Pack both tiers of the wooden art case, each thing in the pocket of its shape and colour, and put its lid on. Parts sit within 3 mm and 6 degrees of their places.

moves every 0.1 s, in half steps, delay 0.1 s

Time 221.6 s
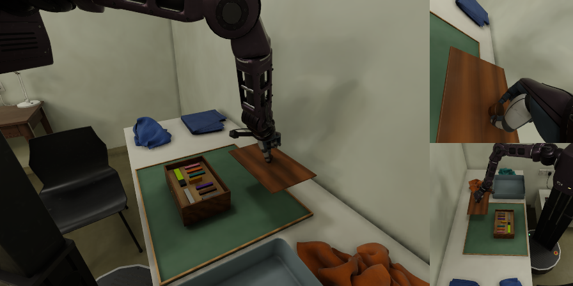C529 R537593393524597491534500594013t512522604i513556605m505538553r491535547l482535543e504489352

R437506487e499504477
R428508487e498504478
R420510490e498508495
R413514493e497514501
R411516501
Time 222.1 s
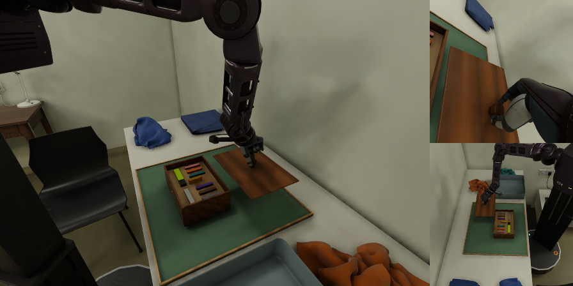C529 R520595390524597491534500594013t512522604i513556605m505538553r491535547l482535543e503490349

R409518506
R409518511
R407520514e491540525
R407520519
R409520522
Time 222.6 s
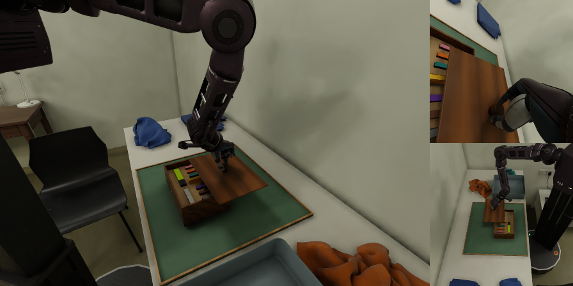C529 R497600392524597491534500594013t512522604i513556605m505538553r491535547l482535543e501499355

R415518525
R419518525
R431516525
R443514522501498498500
R463510515
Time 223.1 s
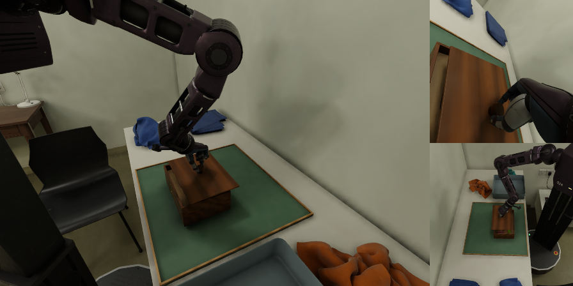C529 R477605398524597491534500594013t512522604i513556605m505538553r491535547l482535543e496510365

R477504509e490516502
Re497508494
hold
R497498501
hold
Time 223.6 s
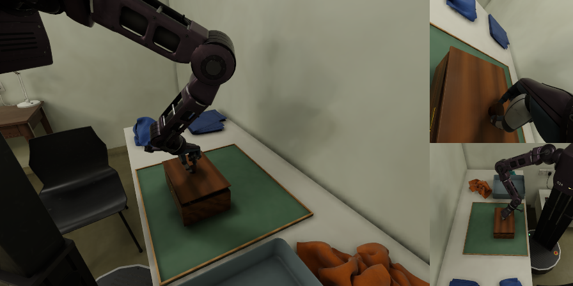C529 R474606399525596492533499594013t512522604i513556605m505538553r491535547l482535543e495512365

hold
hold
hold
R500502500
hold
